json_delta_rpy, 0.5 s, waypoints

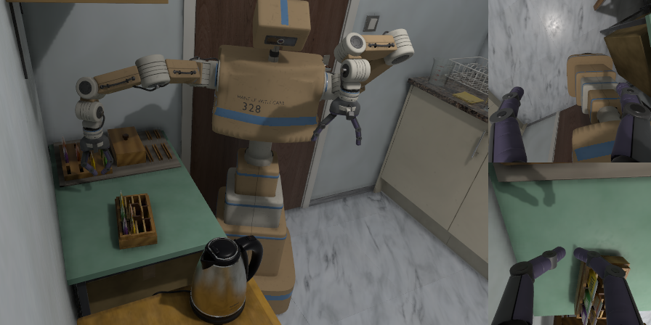R 338 -584 118, -1 2 -100, -37 93 2, 10, tips 0 -14 146, 0 13 147. L 352 209 339, 0 0 -100, 0 -100 0, 126, tips 0 75 146, 0 -74 147. Base. Camera 1469 -153 937, -84 5 -54, 0 99 10

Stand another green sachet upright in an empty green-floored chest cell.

{"right": {"position": {"x": -191.4, "y": -70.5, "z": -0.8}, "rotation": {"roll": -0.8, "pitch": 0.0, "yaw": 3.2}, "thumb": {"thumb_x": 0.0, "thumb_y": -0.1, "thumb_z": 0.0}, "index": {"index_x": 0.0, "index_y": -0.8, "index_z": 0.2}}, "left": {"position": {"x": 0.0, "y": 0.1, "z": 0.0}}, "base": {"forward": -0.1, "left": -0.1, "turn_left": 0.0}}
